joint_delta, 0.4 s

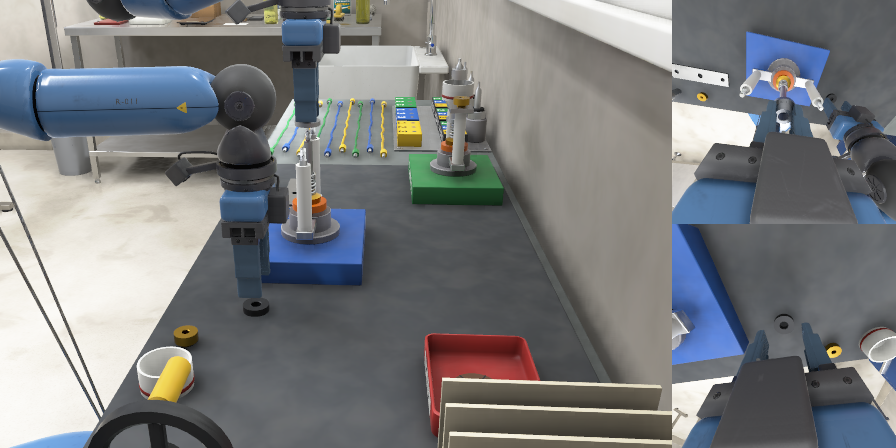R joints -6 20 70 0 -90 6, 555 -167 909, 0 0 -100, -1 -100 0, 49. L joints -22 39 70 0 -109 22, 609 2 1079, 0 -1 -100, 0 -100 1, 23. Torso joints 831. Base. Camera 705 -886 1288, -6 92 -39, 100 6 -1

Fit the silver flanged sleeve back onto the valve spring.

R500510424500566500500 L500492470500538500492 B500500500
